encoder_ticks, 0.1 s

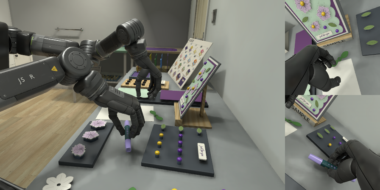R joints 85 42 -74 104 49 -66 57, 600 -128 55, 11 12 -99, 98 15 12, 10, tips 11 34 124, 21 58 125, 5 59 125, -12 59 121, -27 55 109. L joints 89 12 -59 68 46 -102 62, 638 75 89, -23 -8 -97, -92 -32 24, 32, tips 15 -23 124, 21 -70 126, 4 -70 126, -12 -71 122, -28 -72 109. Torso joints 181. Base. Camera 664 -625 325, -5 95 -32, 100 6 3
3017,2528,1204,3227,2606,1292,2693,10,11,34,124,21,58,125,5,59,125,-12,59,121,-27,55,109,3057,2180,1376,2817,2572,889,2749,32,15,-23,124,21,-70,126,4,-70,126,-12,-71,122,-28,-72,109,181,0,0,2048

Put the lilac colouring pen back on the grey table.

3020,2533,1204,3194,2681,1280,2642,0,16,56,116,20,45,120,4,53,123,-12,57,120,-27,56,109,3057,2180,1376,2817,2572,889,2749,32,15,-23,124,21,-69,126,4,-70,126,-12,-71,122,-28,-73,109,181,0,0,2048
